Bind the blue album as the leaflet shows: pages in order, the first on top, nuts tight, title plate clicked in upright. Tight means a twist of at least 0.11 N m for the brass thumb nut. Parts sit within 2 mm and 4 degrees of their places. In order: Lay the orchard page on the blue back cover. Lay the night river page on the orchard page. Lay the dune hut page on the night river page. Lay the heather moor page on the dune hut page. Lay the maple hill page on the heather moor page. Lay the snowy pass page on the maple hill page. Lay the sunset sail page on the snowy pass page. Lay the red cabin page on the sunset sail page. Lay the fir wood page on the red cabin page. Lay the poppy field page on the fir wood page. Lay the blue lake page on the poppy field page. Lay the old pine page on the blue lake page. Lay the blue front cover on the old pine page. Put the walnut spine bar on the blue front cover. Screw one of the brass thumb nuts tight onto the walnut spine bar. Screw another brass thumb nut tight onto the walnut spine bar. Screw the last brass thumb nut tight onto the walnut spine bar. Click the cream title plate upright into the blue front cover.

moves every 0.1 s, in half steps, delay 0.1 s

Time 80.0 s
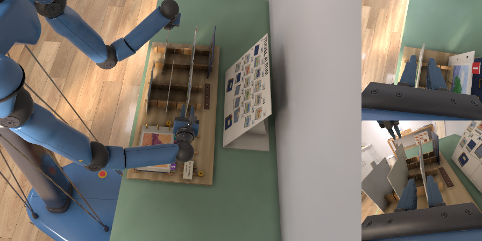C555 R508817484507517598599511491024e429787409 L487803590495583555599512491024e425788525

R506508546
R505508548
R503508541
R501506527
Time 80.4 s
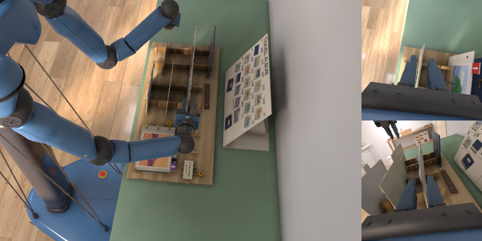C555 R509819494506517598599511492024e432784414 L487803590495583555599512491024e425788525

R500502512500500500476
hold
hold
hold
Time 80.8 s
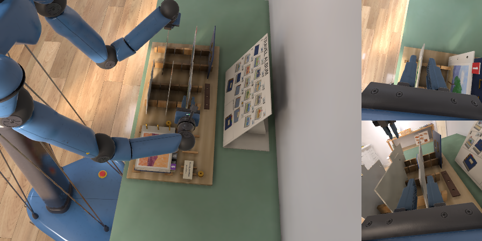C555 R509820497506517598599511492024e434783416 L487803590495583555599512491024e425788525

R500500500
hold
R500498500
R502486500
R504470499
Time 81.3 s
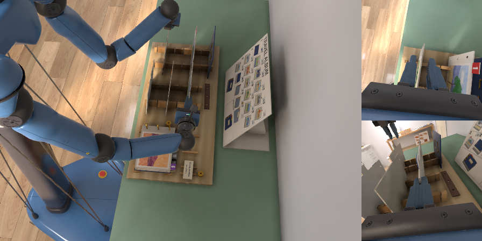C555 R509820497506517598599511491002e434783415 L487803590495583555599512491024e425788525

R505452495
R506438487
R503436464
R499444439
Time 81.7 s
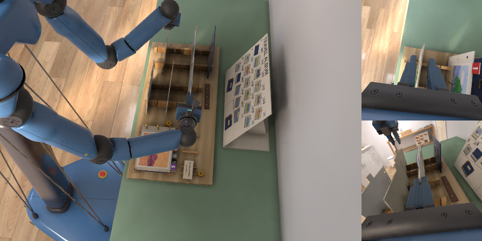C555 R511810496506518598599512492002e432784414 L487803590495583555599512491024e425788525

R495464416
R493482397
R491494382
R489498374
